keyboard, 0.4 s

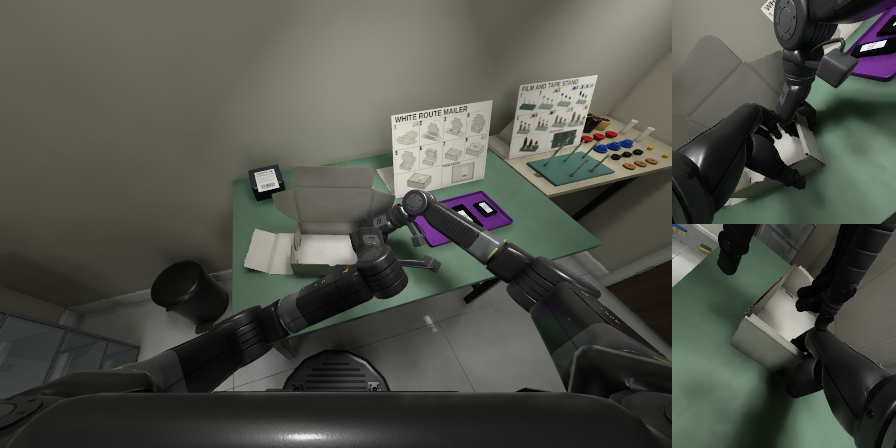R 108 622 389, -4 100 0, -100 -4 -2, 8, tips 16 38 122, 20 61 125, 4 61 124, -12 60 121, -27 61 110. L 89 528 312, -1 98 18, 3 18 -98, 81, tips 15 8 124, 20 -102 125, 4 -74 126, -13 -69 121, -27 -79 109. Base. Head 0 52. Camera 644, 0 79 62, 100 0 0

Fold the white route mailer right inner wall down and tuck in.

R> x8 thumb -1 0 1 index 0 -3 -1 middle 0 -1 0 little 0 -2 0 L> d8 f4 w3 x4 middle 0 7 0 ring 0 6 0 little 0 7 0
